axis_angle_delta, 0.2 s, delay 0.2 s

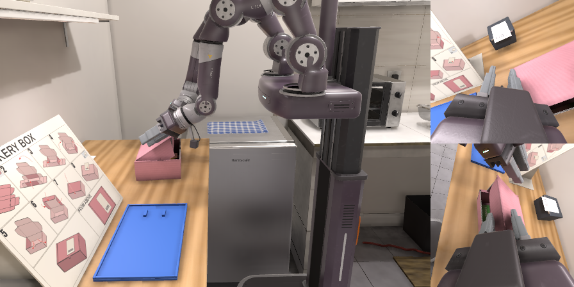R 470 -5 1034, 32 77 -55, 83 5 55, 38. L 532 131 1049, 85 -5 -52, -32 -83 -45, 30. Base. Camera 329 1149 1378, -1 -95 -32, -100 2 -1

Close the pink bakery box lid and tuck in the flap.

right position: -0.3 0.0 -0.6; rotation: 0.06 -1.00 0.00 8.9; gripper: 3.5
left position: 2.1 -0.3 -0.5; rotation: 0.87 0.00 -0.49 8.2
base: 0.0 0.0 0.0
